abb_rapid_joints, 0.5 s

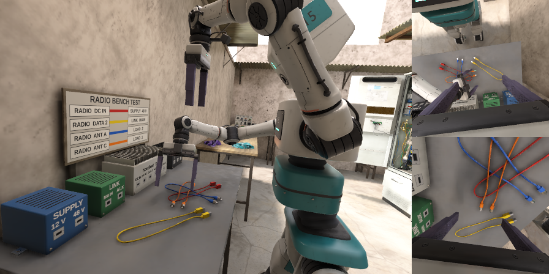R joints 71 11 -65 73 83 -85 -44, 509 52 86, -7 41 -91, -98 -17 0, 128. L joints 147 19 -119 77 142 -100 48, 425 118 410, 0 0 -100, 0 100 0, 128. Torso joints 382. Base. Camera 230 774 397, 22 -96 -14, -97 -24 8
T_ROB_R: MoveAbsJ [70.6,11.4,-65.4,73.0,82.7,-85.1,-44.1], vmax, fine, tool0;
T_ROB_R: g_MoveTo 128.0;
T_ROB_L: MoveAbsJ [147.4,19.3,-118.6,76.8,142.0,-99.7,47.9], vmax, fine, tool0;
T_ROB_L: g_MoveTo 128.0;
Set_torso [381.8];
Set_base [0.0,0.0,0.0];

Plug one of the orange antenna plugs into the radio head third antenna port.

T_ROB_R: MoveAbsJ [67.9,10.9,-66.4,70.9,81.2,-82.6,-46.8], vmax, fine, tool0;
T_ROB_R: g_MoveTo 33.3;
Set_base [-0.1,0.0,0.0];
